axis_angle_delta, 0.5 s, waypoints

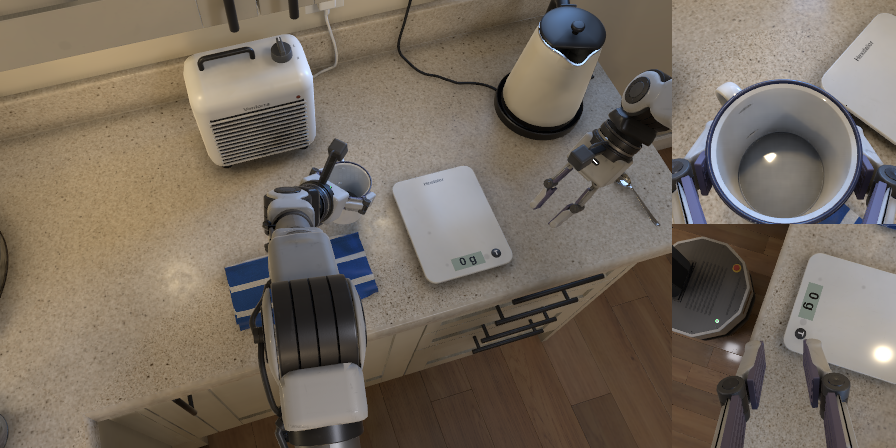R 586 -233 176, -20 54 -82, 94 34 0, 30. L 765 48 96, 47 -58 -67, -78 -62 -1, 81. Camera 262 216 992, 43 -12 -89, -28 -96 0

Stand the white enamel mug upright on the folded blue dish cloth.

right position: 0.0 0.0 0.0
left position: -8.7 8.8 0.0; rotation: -0.49 -0.30 -0.82 10.9; gripper: 7.1
